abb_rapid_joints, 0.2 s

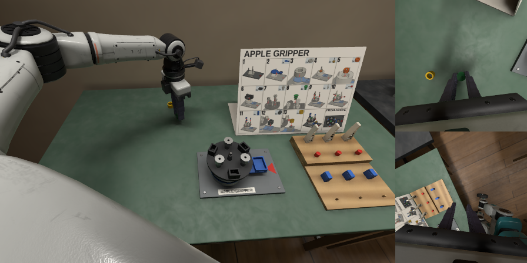R joints 137 61 -113 103 -65 104 133, 400 -330 307, 0 0 -100, -100 3 0, 34. L joints 90 44 -104 73 -86 77 -4, 553 322 42, 0 0 -100, -55 -84 0, 25. Torso joints 396. Base. Camera 140 35 512, 59 29 -76, 44 -90 0
T_ROB_R: MoveAbsJ [137.1,61.2,-113.0,103.4,-64.6,103.7,132.6], vmax, fine, tool0;
T_ROB_R: g_MoveTo 33.5;
T_ROB_L: MoveAbsJ [90.1,44.3,-103.5,73.3,-86.2,77.0,-4.5], vmax, fine, tool0;
T_ROB_L: g_MoveTo 24.6;
Set_torso [396.3];
Set_base [0.0,0.0,0.0];

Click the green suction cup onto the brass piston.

T_ROB_R: MoveAbsJ [137.2,61.2,-113.0,103.2,-64.6,103.8,132.5], vmax, fine, tool0;
T_ROB_L: MoveAbsJ [94.0,44.6,-103.7,79.7,-85.1,79.9,-3.4], vmax, fine, tool0;
T_ROB_L: g_MoveTo 0.8;
Set_torso [395.4];
